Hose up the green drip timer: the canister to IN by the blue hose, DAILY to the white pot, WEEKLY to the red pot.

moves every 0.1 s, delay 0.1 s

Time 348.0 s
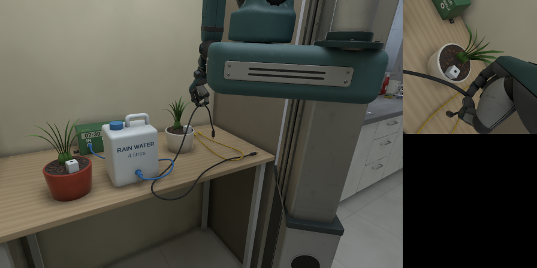C520 R505555487532595501435521573000t518537607i519553608m507545563e514411453

hold
hold
hold
hold
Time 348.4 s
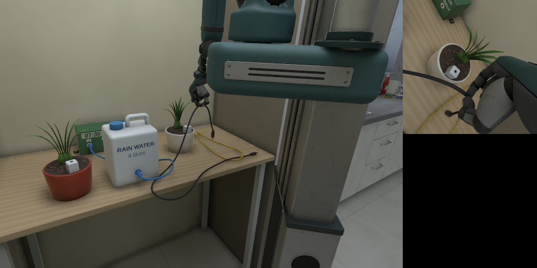C520 R505555487532595501435521573000t518537607i519553608m507545563e514411453

hold
hold
R507500506501502500500
R514500513501504500500
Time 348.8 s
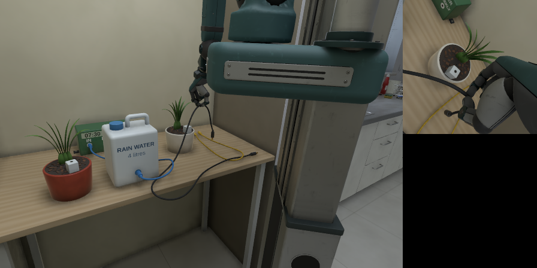C520 R505555487532595501435521573000t518537607i519553608m507545563e514411453

R521501519502506500500
R525503523503506500500
R528504524503507499500
R528505524503507499500
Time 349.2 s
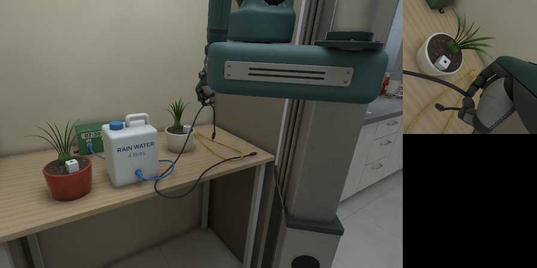C520 R512555495532595501440519578000t518537607i519553608m507545563e519413456

R528506523503507499500t500506497i501495497
R528507523503506499500t500507497i501494497
R527509523503506500500t500505498i501496498m500500499
R526510523504506500500t500506497i501495497
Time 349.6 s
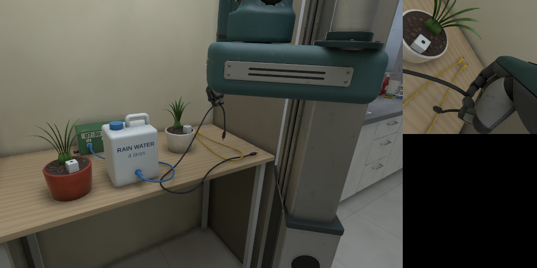C520 R523558505532595501448516584000t518537607i519553608m507545563e526417461

R525510522504506500500t500507496i501494496
R522509519503505500500i501493496
R517508515503504500500i501494497
R511506510t500506497i501495497
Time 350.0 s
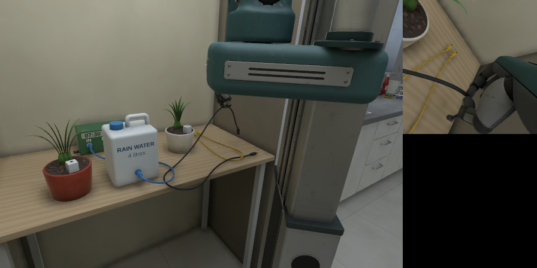C520 R532562515532595503456512589000t518537607i519553608m507545563e532423465

R506503505501501500500t500505498i500496498
Rm500500501
R501500500501500500500
hold
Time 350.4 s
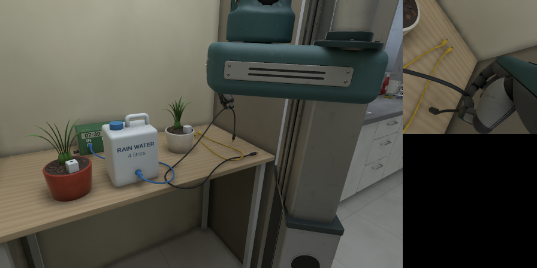C520 R535564518532595504458511590000t518537607i519553608m507545563e534425466

hold
hold
R500499500
hold
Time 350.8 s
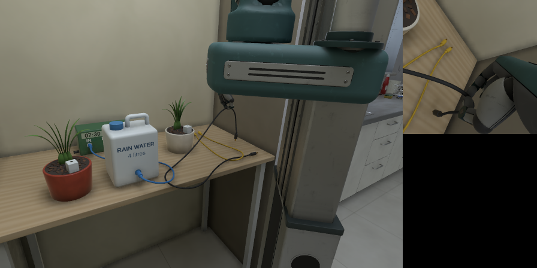C520 R535564518532595504458510590000t518537607i519553608m507545563e534425467

hold
hold
hold
R500500500
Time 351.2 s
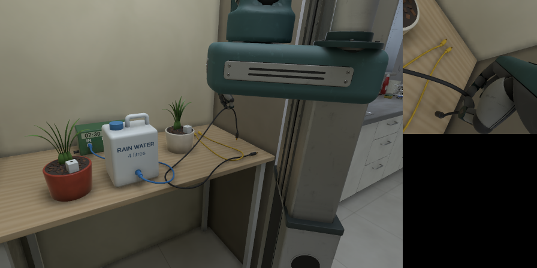C520 R535564518532595504458510590000t518537607i519553608m507545563e534425466

hold
hold
hold
hold
